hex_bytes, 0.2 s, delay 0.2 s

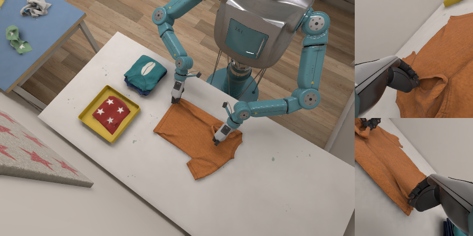R -50 1166 537, -4 100 -7, -43 -8 -90, 0, tips 16 43 122, 21 57 125, 4 56 124. L 156 1158 307, -6 100 -6, 65 9 75, 0, tips 17 -45 122, 21 -57 125, 4 -53 124. Base. Camera 1196, -4 94 35, 100 5 0

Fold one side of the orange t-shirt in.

7F882A80C800800800FFF8008008008008008008008008007ED79A80F800800800FFF800800800800800800800800800800800800
